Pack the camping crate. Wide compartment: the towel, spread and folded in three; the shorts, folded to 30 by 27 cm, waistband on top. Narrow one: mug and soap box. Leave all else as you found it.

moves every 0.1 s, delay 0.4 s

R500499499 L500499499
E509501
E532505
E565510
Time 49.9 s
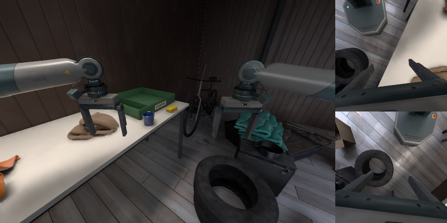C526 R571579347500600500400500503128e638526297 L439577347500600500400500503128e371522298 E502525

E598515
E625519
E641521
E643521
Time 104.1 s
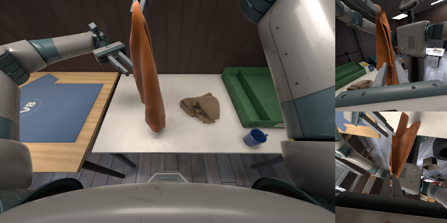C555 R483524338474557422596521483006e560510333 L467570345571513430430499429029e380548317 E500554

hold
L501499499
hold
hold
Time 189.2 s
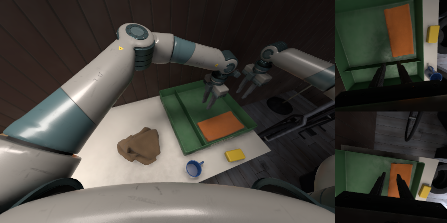C555 R618630374500600500534500406040e652562295 L560630352500600500534500406040e479541334 E500554

L498499498
hold
L498499498
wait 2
B498502502
B494509508
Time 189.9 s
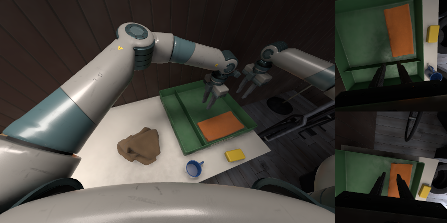C555 R618630374500600500534500406040e652562295 L559630352500600500534500406040e479541334 E500554

B487519517
B479529526
B472538533
B467545540
B463549544
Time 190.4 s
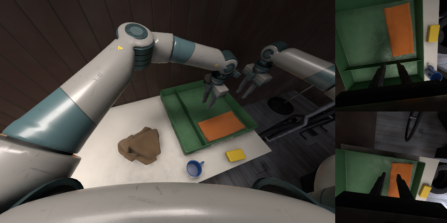C555 R618631373500600500534500406040e650562294 L559631352499600500534500406040e477541333 E500554

B460551547
B459552548
B461552548
B463549545
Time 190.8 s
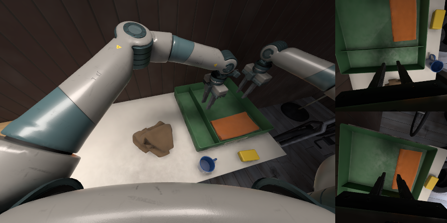C555 R617630373500600500534500406040e651561294 L558630351500600500534500406040e477540333 E500554

B467544540
B472537534
B479528526
B486519518
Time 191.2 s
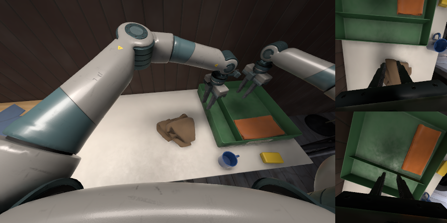C555 R618630373500600500534500406040e648562295 L559630352500600500534500406040e474541331 E500554

B494509509
hold
hold
hold
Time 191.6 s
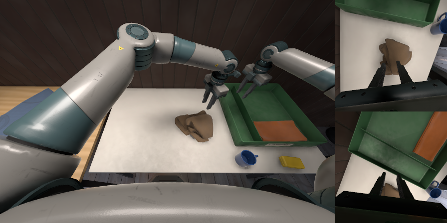C555 R619630374501600500534500406040e653562295 L560630352500600500534500406040e481541334 E500554

hold
hold
hold
hold
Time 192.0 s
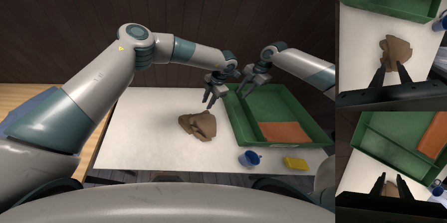C555 R619631374500600500534500406040e651562295 L560631352500600500534500406040e479541333 E500554

hold
hold
hold
hold
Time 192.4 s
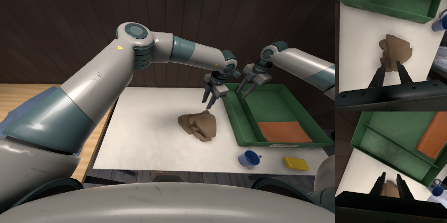C555 R618630374500600500534500406040e652562295 L559630352500600500534500406040e479541334 E500554

hold
R497499493500503500520 L497502501500497500515
R495499487500507500500 L496506504499493500500
R493500481500511500500 L494510507499490501500
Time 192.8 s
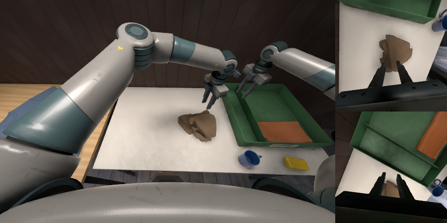C555 R618630374500600500534500406040e651562295 L559630352500600500534500406040e479541333 E500554

R491500477500513500500 L493511508499488501500
R489501474500515500500 L492513509499485501500
R487502470500517500500 L492515511498483501500
R485503468500519500500 L491516513498482501500
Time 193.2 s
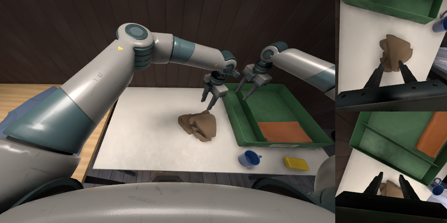C555 R618630372500600500531500405060e652562294 L559631352500600500537500407055e479542334 E500554

R485505467500519500500 L491517514498482501500
R484506466500519501500 L491517513498482501500
R484507466499520501500 L490518513498482501500
R483507466499520501500 L490517513498481501500
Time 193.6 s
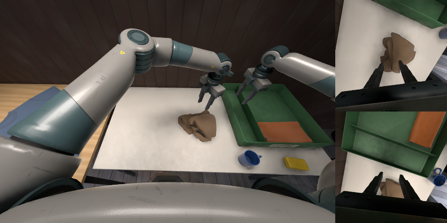C555 R614631364501600501514501401060e655562289 L557636356498600498552499415055e479545334 E500554

R482508466499520500500 L490518513499481501500
R481509466500519500500 L491517514499481501500
R481512465500519500500 L491518513499482501500
R481515465500520501500 L491517514498482501500
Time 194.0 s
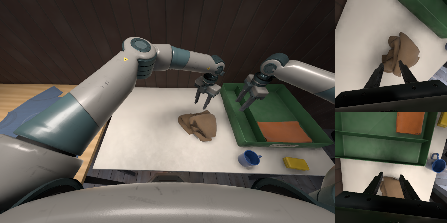C555 R610633352500600501491501400060e659563282 L554642361498600494569497428055e479551334 E500554

R480520465499520501500e502505493 L491517513498481502500
R479524466499519501500 L491517513498481502500
R479527467499518500500 L491516512499482501500
R480527470500517500500 L491515512499484501500
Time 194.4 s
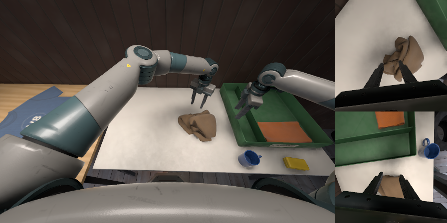C555 R604637341501600501468501405060e661564278 L551649366498600491584497446055e480556334 E500554

R481526472500515500500 L493513510499486501500
R483523476500513500500 L494511508499488501500
R486520480500511501500 L495509506499490501500
R490513487 L496505504500493500500
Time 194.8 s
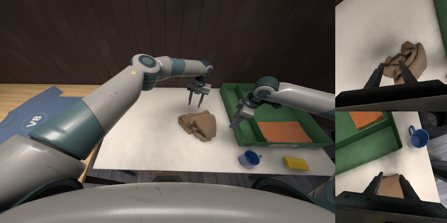C555 R597645329500600500446501416060e662566275 L548655371499599488594497466055e482562332 E500554

R494506493500503500500
R497500497500501500500 L498499499
hold
hold
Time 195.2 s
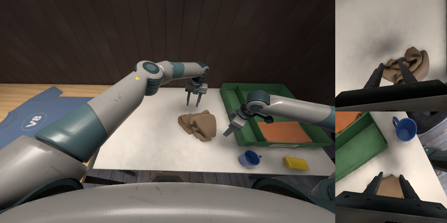C555 R592654321501600500433501426060e661571275 L546660375499599486598498481055e484567331 E500554

L499499498501499501491
L499500498501497501500
L499501497502495501500
L498502497503494502500
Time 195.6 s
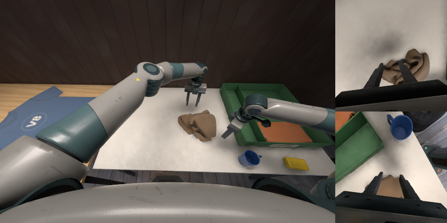C555 R591656319500600500431501428060e661572275 L546660375500599486599498484055e484568331 E500554

L497503496503493502500
L498505495504493502500
L498506495504492502500
L498508495504492503500
